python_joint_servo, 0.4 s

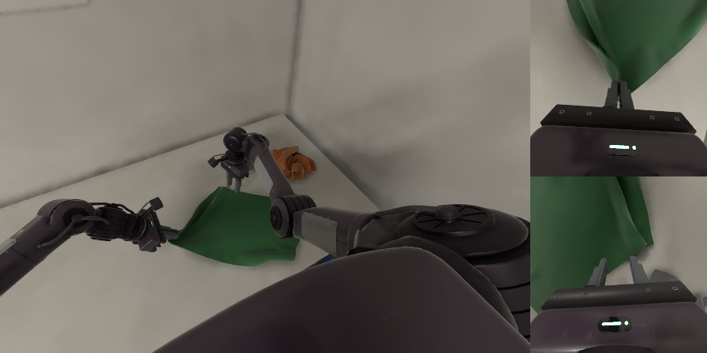R joints 40 -7 20 48 -53 -98 -62, 586 -141 852, -14 23 -96, 96 27 -7, 40. L joints 58 45 -77 93 -62 -6 45, 480 105 882, 4 -42 -91, -99 -10 0, 4. Torso joints 802. Base. Head -28 52. Camera 123 -34 1506, 54 -29 -79, -47 -88 0
right.servo_j([0.693, -0.126, 0.356, 0.842, -0.925, -1.715, -1.084])
right.gripper.move(0.040)
left.servo_j([1.015, 0.785, -1.339, 1.631, -1.078, -0.097, 0.785])
left.gripper.move(0.004)
torso.move(0.802)
base.move(0.000, 0.000, 0.000)
head.move(-0.489, 0.907)

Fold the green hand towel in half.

right.servo_j([0.703, -0.171, 0.424, 0.903, -0.955, -1.810, -1.076])
left.servo_j([1.046, 0.800, -1.319, 1.672, -1.124, -0.084, 0.826])
left.gripper.move(0.000)
torso.move(0.780)
head.move(-0.488, 0.907)
